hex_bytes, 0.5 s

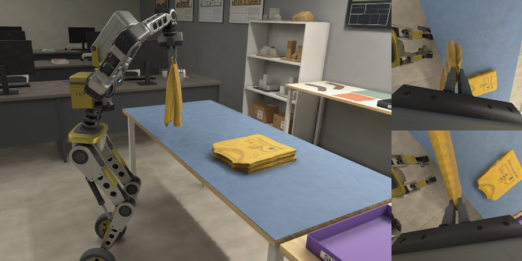R -106 195 1589, 10 99 0, 99 -10 3, 8. L -114 195 1829, 11 99 0, 99 -11 3, 8. Base. Camera 646, 1 32 95, 100 -3 0

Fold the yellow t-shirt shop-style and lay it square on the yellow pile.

800800800800800800ED9800800800800800800EDA800800B4D
